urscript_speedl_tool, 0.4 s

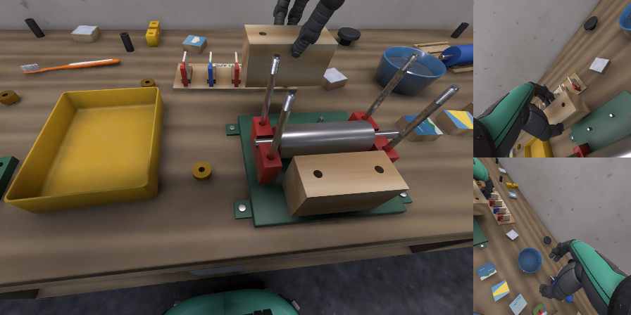R 428 7 324, 0 100 0, -52 0 85, 59, tips 15 10 124, 23 84 125, 6 84 126, -10 41 66, -21 39 59. L 75 107 270, -26 96 -2, 10 0 -100, 44, tips 16 -17 125, 24 -76 125, 6 -76 126, -10 -43 56, -22 -41 51. Base. Head -7 36. Camera 247, 3 82 57, 100 -4 0

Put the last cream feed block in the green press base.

speedl(in_tool([0.000, 0.000, 0.000, 0.00, 0.00, 0.00]), a=5) # right
rq_move(99) # right
set_thumb([0.000, 0.000, 0.000]) # right
set_index([0.000, 0.000, 0.000]) # right
set_middle([0.000, 0.000, 0.000]) # right
set_ring([0.000, 0.000, 0.000]) # right
set_little([0.000, 0.000, 0.000]) # right
speedl(in_tool([0.085, 0.090, 0.049, 0.00, -0.01, -0.05]), a=5) # left
rq_move(177) # left
set_thumb([0.000, 0.000, 0.000]) # left
set_index([0.000, 0.000, 0.000]) # left
set_middle([0.000, 0.000, 0.000]) # left
set_ring([0.000, 0.000, 0.000]) # left
set_little([0.000, 0.000, 0.000]) # left
set_base([0.000, 0.000, 0.000])
set_head([0.00, 0.00])
